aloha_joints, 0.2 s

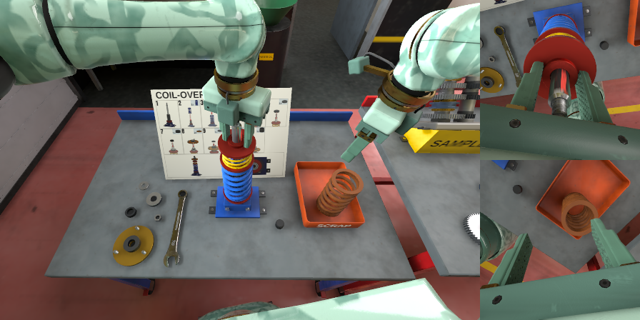R joints 131 72 -122 128 123 -92 41, 394 -303 308, 9 7 -99, 64 -77 0, 70. L joints 109 1 -98 83 132 -100 78, 455 -61 309, 1 0 -100, -56 -83 -1, 39. Torso joints 312. Base. Head -10 53. Camera 149 -13 640, 59 -11 -80, -17 -98 0
[1.900, 0.014, -1.718, 1.449, 2.306, -1.749, 1.357, 0.36, 2.283, 1.248, -2.129, 2.239, 2.149, -1.612, 0.721, 0.64, 0.312, 0.000, 0.000, 0.000, -0.176, 0.924]

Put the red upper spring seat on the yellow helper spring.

[1.899, 0.014, -1.719, 1.450, 2.306, -1.748, 1.358, 0.53, 2.283, 1.248, -2.129, 2.239, 2.148, -1.611, 0.721, 0.64, 0.313, 0.000, 0.000, 0.000, -0.173, 0.926]
